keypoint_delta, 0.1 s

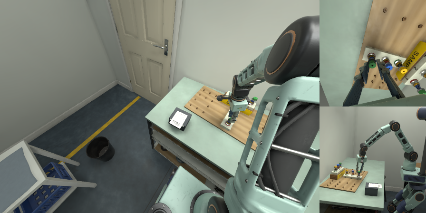R 453 566 362, 31 95 -6, 16 1 99, 29. Base. Camera 673, 0 78 62, 100 0 0

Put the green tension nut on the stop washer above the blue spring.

R500500499497501492502500511 B500500500
